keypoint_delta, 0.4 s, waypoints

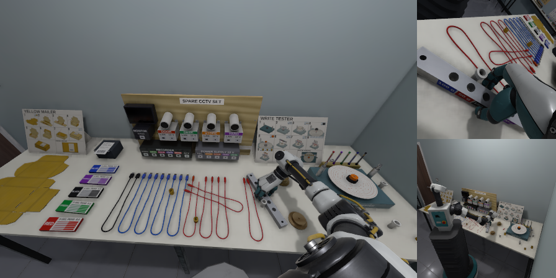R 287 713 427, 0 100 0, -95 0 -31, 45, tips 15 17 124, 24 77 125, 7 77 125, -10 40 66, -21 39 60. Base. Camera 738, 0 62 78, 100 0 0

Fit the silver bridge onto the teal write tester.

R500505500492499498508500503t500505500i500496500m500495500r500500500l500500500 B500500500
